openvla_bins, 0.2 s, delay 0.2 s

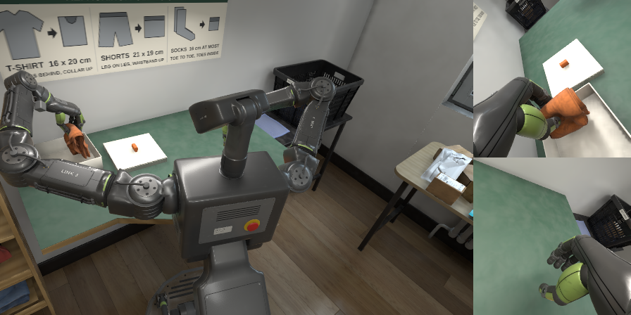R -44 -71 1212, -15 78 61, 1 -62 79, 35, tips 15 22 125, 21 72 126, 4 72 125, -12 73 121, -27 74 110. L -582 -90 1074, -16 78 61, -76 30 -58, 8, tips 14 -38 124, 21 -61 126, 4 -61 125, -13 -55 122, -27 -55 110. Base. Camera 820, 16 -77 -61

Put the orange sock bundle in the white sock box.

128 128 128 128 128 128 94 128 128 128 128 128 128 128 128 128 128 128 128 128 128 128 117 144 131 128 128 128 0 128 128 128 128 128 128 128 128 128 128 128 128 128 128 128 128 128 128
